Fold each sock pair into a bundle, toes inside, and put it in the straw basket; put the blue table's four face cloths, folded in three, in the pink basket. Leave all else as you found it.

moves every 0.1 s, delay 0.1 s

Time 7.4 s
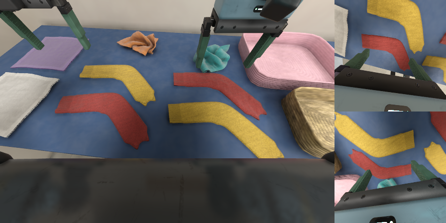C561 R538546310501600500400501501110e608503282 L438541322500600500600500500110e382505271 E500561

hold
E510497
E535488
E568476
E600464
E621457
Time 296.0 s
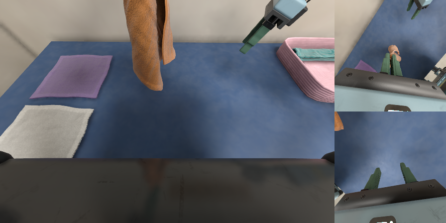C561 R565552339472596506548509588055e622530279 L496491325528591531540518410005e422486283 E500561

R489501494503499507500 L501499501499490498500
R489500494503499508500 L501500502498490499495e502495496
R490500494502498508497 L500500502498490499500
R490501495502498508500 L501500501499490498500
R489500495503498508500 L501500501499489498500
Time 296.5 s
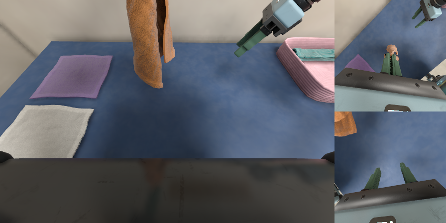C561 R559553336459591510544510589052e626533276 L497491325525591534556515419003e423484282 E500561

R490500494503498507500 L500500501498489498500
R490500494503498507500 L500500501498490498500
R489500495503498508500 L501500501499490498500
R490500495503498508500 L501500502499490499500
R490500495502498507500 L501499502499490499500
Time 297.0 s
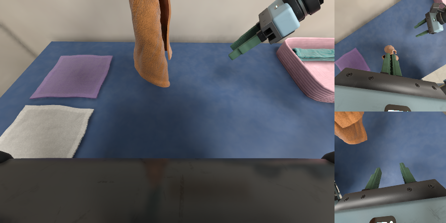C561 R554553334447584513539511591052e629537273 L497491326521591536571511431003e424483281 E500561

R490499495502498507500 L501499501499489498500
R490499494503498508500 L500500501499489498500
R490498495503499508500e507503491 L500500501498490498500
R490498495503499507500 L501500501498490498500
R490498495503498507500 L501500501499490498500
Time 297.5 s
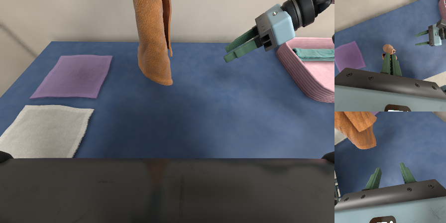C561 R548553331435575515535511593052e632540269 L497491327517591537583507445003e427481281 E500561

R490499495503498508500 L500500502500489498500
R491499496504499508497 L500500502500489498500e504495496
R490499495504499507500 L501500501499490498500
R490498495503500507500 L501499501499490498500
R490497496504500507500 L501500501500490498500
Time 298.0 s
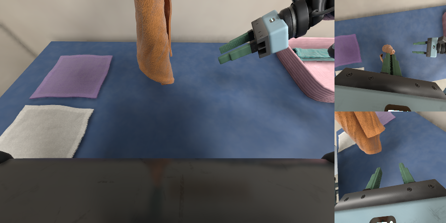C561 R543552328425564518531509595049e634543266 L498491327513591539592503462003e429479279 E500561

R491498496504499507500 L501500501500490498500
R491499495504499507500 L500500501500490498500
R491498495504499507500 L500500502500489498500
R491498496503499508500 L500500501500489498500
R491498496503499508497 L501499501499490498500
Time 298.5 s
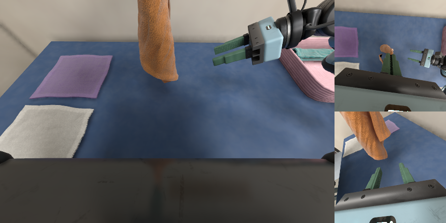C561 R537551326418553521529506596049e635547263 L498491328509591540598500480003e431478279 E500561

R491498496504500507497 L501499501499490498500
R491497496504500507500 L501500501500490498500
R491497495504499507500 L500500501500490498500
R491498495504499507500 L500500501500489498500e504496497
R491497496504499507500 L501500502500489497500
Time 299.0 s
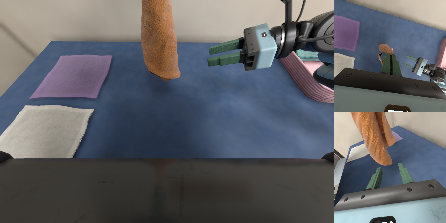C561 R533549323411539523527503596046e636551261 L498491329504591541600496499003e433477278 E500561

R491497496503499507500 L501500501500490497500
R491497496503499507500 L501500501499490498500
R492497496504500507500 L501500501499490498500
R495498497502500505500 L501500501500494499500
hold
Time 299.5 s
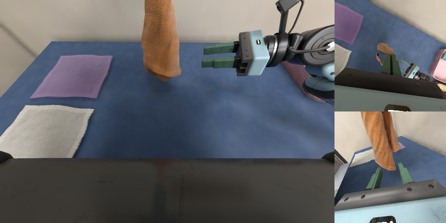C561 R528548321407526524525500597046e636555260 L499491329500591540598492518003e436476278 E500561

R500500500500500500500
hold
hold
R500500500
hold
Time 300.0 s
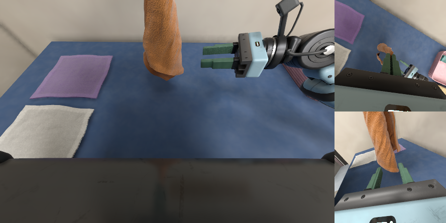C561 R527548321406524525525500597046e635556260 L499491329500591541598492519003e436476277 E500561

hold
hold
hold
hold
hold
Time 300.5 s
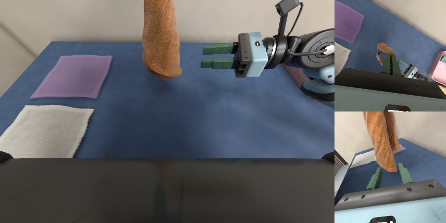C561 R527548321406524525525500597046e635556260 L499491329500591541598492519003e436476278 E500561

hold
hold
hold
hold
hold
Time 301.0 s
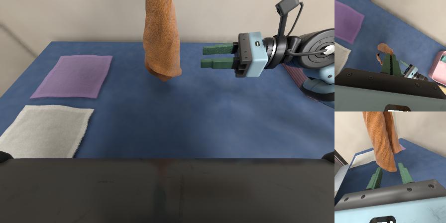C561 R527548321406524525525500597046e635556260 L499491329500591541598492519003e436476278 E500561

hold
hold
hold
hold
hold
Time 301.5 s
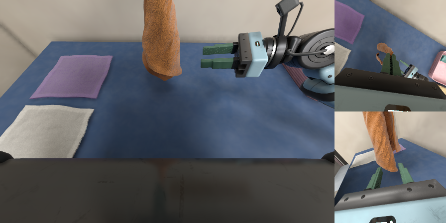C561 R527548321406524525525500597046e635556260 L499491329500591541598492519003e436476278 E500561

hold
hold
hold
hold
hold
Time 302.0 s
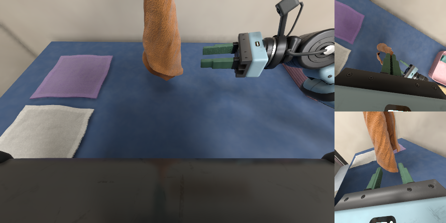C561 R527548321406524525525500597046e635556260 L499491329500591541598492519003e436476278 E500561

hold
hold
hold
hold
hold
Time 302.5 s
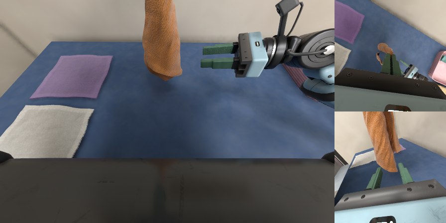C561 R527548321406524525525500597046e635556260 L499491329500591541598492519003e436476278 E500561

hold
hold
hold
hold
hold
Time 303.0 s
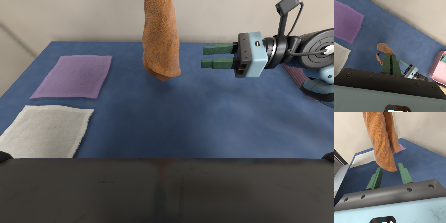C561 R527548321406524525525500597046e635556260 L499491329500591541598492519003e436476278 E500561

hold
hold
hold
hold
hold
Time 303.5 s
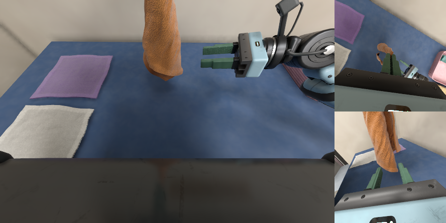C561 R527548321406524525525500597046e635556260 L499491329500591541598492519003e436476278 E500561

hold
hold
hold
hold
hold
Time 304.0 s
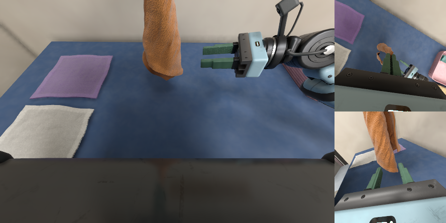C561 R527548321406524525525500597046e635556260 L499491329500591541598492519003e436476278 E500561

hold
hold
hold
hold
hold
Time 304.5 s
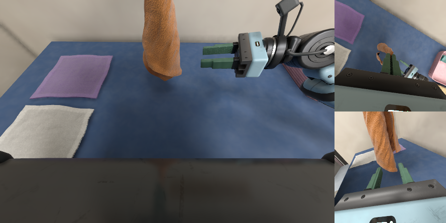C561 R527548321406524525525500597046e635556260 L499491329500591541598492519003e436476278 E500561

hold
hold
hold
hold
R496498508500497500500
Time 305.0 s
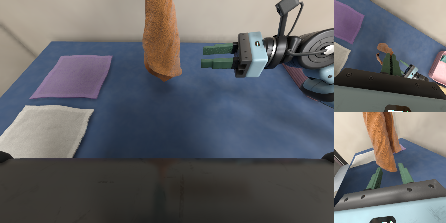C561 R527548321406524525525500597046e635556260 L499491329500591541598492519003e436476278 E500561

R492497516500494500500
R489496519500492500500
R490497519500492500500
R490497518500493500500
R491496519500493500500
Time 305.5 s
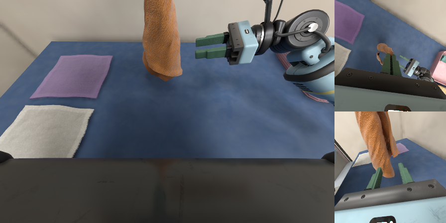C561 R523547329404524513514500599046e628559269 L499491329500591541598492519003e436476277 E500561

R491496519500493500500
R491497518500493500500e480497520
R494498511
hold
hold
